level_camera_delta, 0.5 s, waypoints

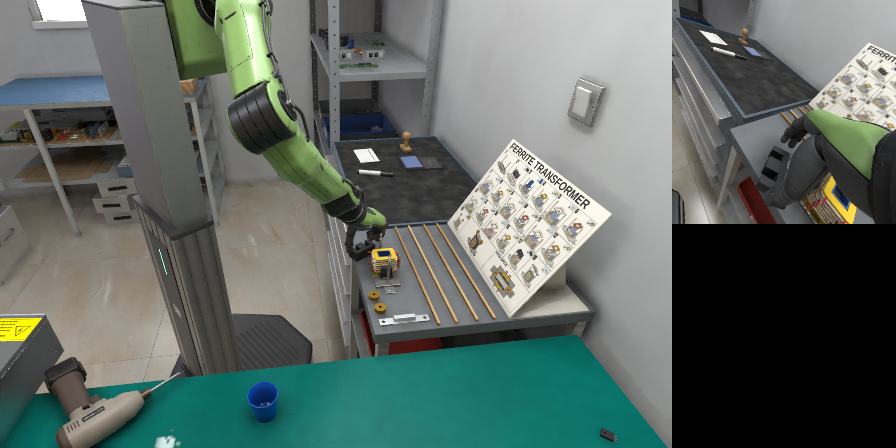R 65 626 885, -6 99 13, 79 -3 61, 74, tips 15 2 124, 24 91 125, 7 91 125, -10 40 66. Base. Camera 1519, 0 54 84, 100 1 0

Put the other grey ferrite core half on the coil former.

R500522500485500491499t500500500i500500500m500500500r500500500 B500500500
